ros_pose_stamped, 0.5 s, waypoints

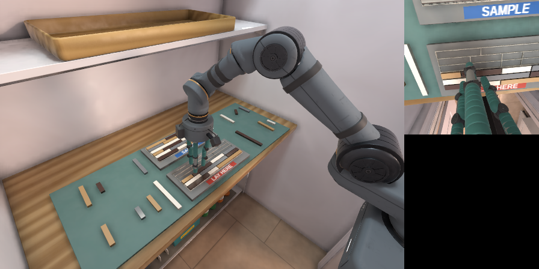R 625 94 67, -3 3 -100, 59 -80 -4, 38. Camera 256 472 612, 54 -58 -61, -71 -70 4
pose: {position: {x: 0.6253, y: 0.0941, z: 0.0674}, orientation: {x: -0.950, y: -0.312, z: 0.008, w: 0.017}}
gripper: {position: 0.0381}

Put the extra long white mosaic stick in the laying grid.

pose: {position: {x: 0.6287, y: 0.2138, z: 0.0626}, orientation: {x: -1.000, y: -0.024, z: 0.004, w: 0.003}}
